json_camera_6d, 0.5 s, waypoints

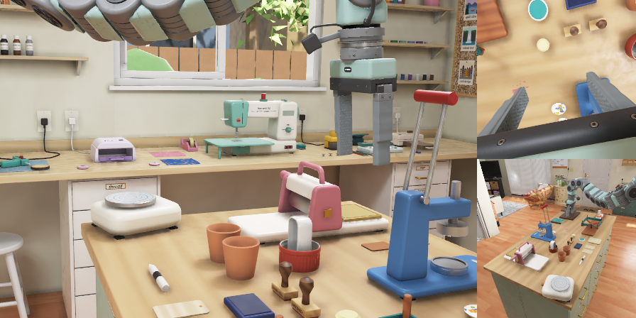R 194 -11 876, 5 98 19, -37 -16 91, 89. Camera 423, 2 -99 -17
{"arm": {"position": [0.194, -0.011, 0.876], "rotation": [-0.926, 0.119, -0.358, -0.374, -0.161, 0.913], "gripper": 0.089}}

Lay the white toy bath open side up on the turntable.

{"arm": {"position": [0.151, 0.016, 0.975], "rotation": [-0.897, 0.315, -0.310, -0.373, -0.162, 0.914], "gripper": 0.085}}
